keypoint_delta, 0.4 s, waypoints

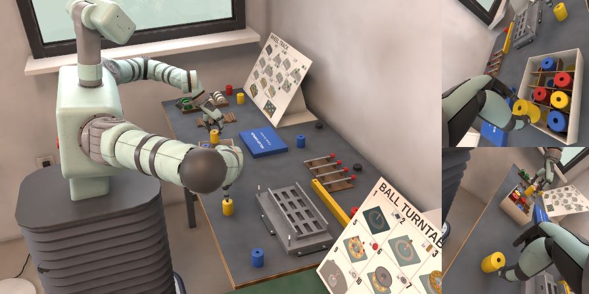R -28 785 1016, 0 100 1, 5 0 100, 29, tips 12 11 105, 12 68 106, 6 37 63. L -67 763 1344, -1 100 9, -88 -5 48, 17, tips 13 -18 104, 13 -58 105, 6 -38 53. Base. Camera 1648, -3 53 85, 100 6 0

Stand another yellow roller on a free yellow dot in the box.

R499515499501500504500500495t500500500i500500500m500500499 L502507500514500493487499507t501489498i501510498m500500500 B500500500
